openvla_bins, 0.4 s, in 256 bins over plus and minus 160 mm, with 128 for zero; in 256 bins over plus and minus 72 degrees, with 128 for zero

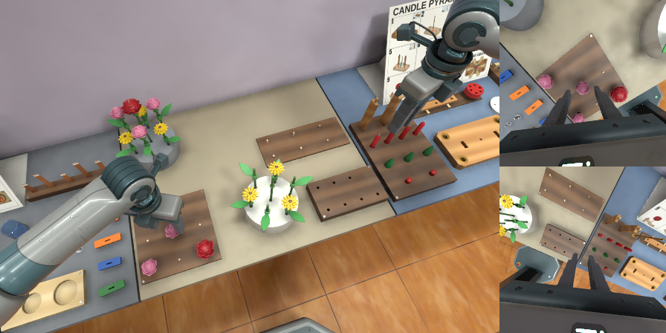R 342 -97 668, 2 48 88, 82 -51 26, 26. L -208 151 744, 2 49 87, 98 14 -10, 58. Base. Camera 793, -2 -48 -88

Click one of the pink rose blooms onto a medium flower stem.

128 128 128 128 128 128 52 130 139 148 128 128 128 115 128 128 128
